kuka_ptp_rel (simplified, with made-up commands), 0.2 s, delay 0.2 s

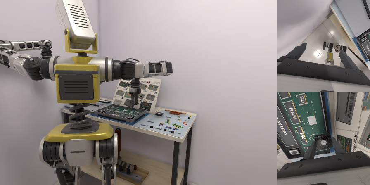R joints 93 64 -107 104 88 -75 -16, 423 -316 85, 0 0 -100, 83 -56 0, 51. L joints 131 65 -111 114 -69 98 -133, 371 290 294, 0 0 -100, 0 -100 0, 110. Torso joints 366. Base. Camera -816 -156 427, 97 -15 -20, -15 -99 3

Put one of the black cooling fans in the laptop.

R: PTP_REL {A1 -1.42, A2 -10.11, A3 1.72, A4 -6.84, A5 0.83, A6 -0.47, A7 4.17}
R: GRIP(43.0)
